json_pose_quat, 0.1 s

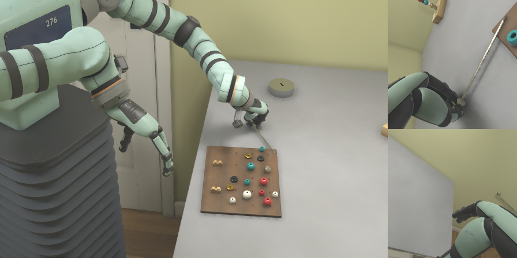R 483 -145 308, 0 0 -100, 100 0 0, 81, tips 13 -10 103, 18 89 104, 3 90 105. L 417 419 16, -30 23 -93, -60 -80 0, 1, tips 13 -33 103, 18 -47 105, 3 -47 105. Base. Camera 923 -671 875, -44 67 -60, 84 55 0
{"right": {"position": [0.483, -0.145, 0.308], "rotation": [0.001, -0.707, -0.707, 0.001], "gripper": 0.081, "thumb": [0.013, -0.010, 0.103], "index": [0.018, 0.089, 0.104], "middle": [0.003, 0.090, 0.105]}, "left": {"position": [0.417, 0.419, 0.016], "rotation": [0.062, -0.930, 0.312, 0.181], "gripper": 0.001, "thumb": [0.013, -0.033, 0.103], "index": [0.018, -0.047, 0.105], "middle": [0.003, -0.047, 0.105]}, "base": [0.000, 0.000, 0.000]}

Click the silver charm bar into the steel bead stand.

{"right": {"rotation": [0.002, -0.707, -0.707, 0.001]}, "left": {"position": [0.417, 0.419, 0.033], "gripper": 0.000, "thumb": [0.013, -0.039, 0.101], "index": [0.018, -0.042, 0.104], "middle": [0.003, -0.044, 0.104]}}
